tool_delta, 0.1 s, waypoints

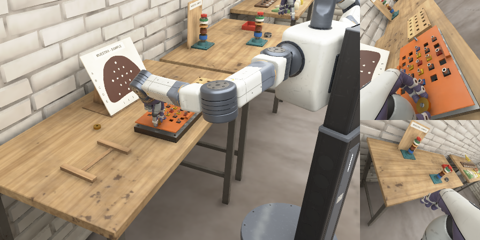R 514 398 1740, 0 100 0, -24 0 97, 96, tips 15 -12 123, 21 106 124, 4 106 125, -13 107 122, -28 104 102. L -83 665 1172, -1 100 0, -21 0 -98, 21, tips 15 -27 124, 25 -62 126, 6 -63 125, -10 -43 56, -22 -42 51. Base. Camera 726, 0 49 87, 100 0 0

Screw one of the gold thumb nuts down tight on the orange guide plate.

R500500500 L501502500501501597485t503473491i496519493m500512494r500500500l501501500 B500500500
